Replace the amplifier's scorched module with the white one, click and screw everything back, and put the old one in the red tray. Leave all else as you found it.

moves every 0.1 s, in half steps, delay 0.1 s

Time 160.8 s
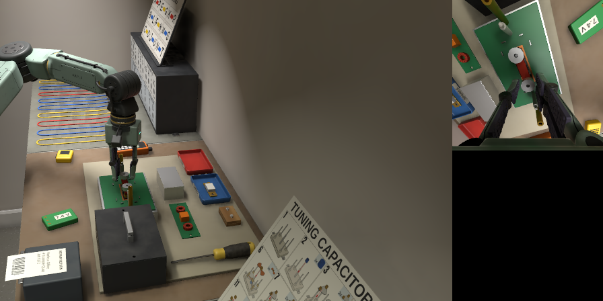C527 R443663533500600500404500526031e364608577

R500500500500616500500e509528504
R499500497500616500500
R500500500500614500500
R500502500500616500500e507528503
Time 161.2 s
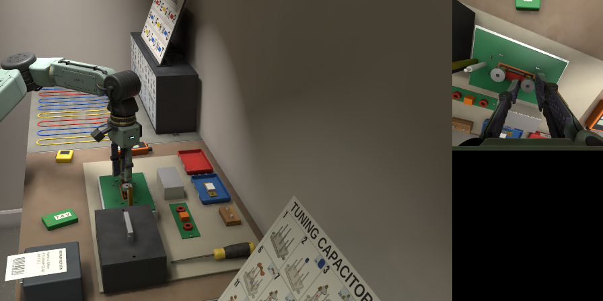C527 R443663532500600500458500591031e366616578

R500502500500614500500e498492499
R500500500500616500500e498490499
R498498499500614500500
R500500500500614500500e498494499
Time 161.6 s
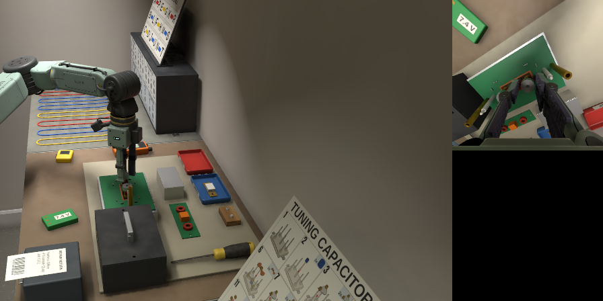C527 R443663533500600500542500591031e366617578

R500500500500616500500e496486498
R499498502500616500500e502508501
R500500500498616499500e497502501
R500502500500614500500e498492499
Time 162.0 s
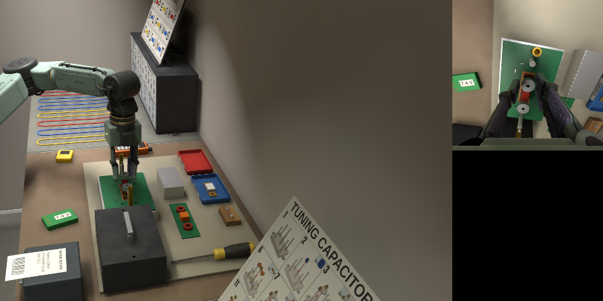C527 R443663533500600500596500526031e366616578

R499500502500616500500e502508501
R500500500500618500500e500500500
R500500500500616500500e498492499
R500500500500612500500e502506501
